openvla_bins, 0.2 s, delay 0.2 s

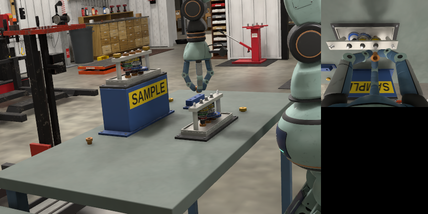R 127 -65 1467, 8 97 23, -86 18 -47, 16, tips 0 -13 146, 14 9 146, -15 9 146. Base. Camera 438, -8 -97 -23

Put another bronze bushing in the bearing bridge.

130 134 129 128 128 128 2 128 128 128 128 128 128 128 128 128 128 128 128
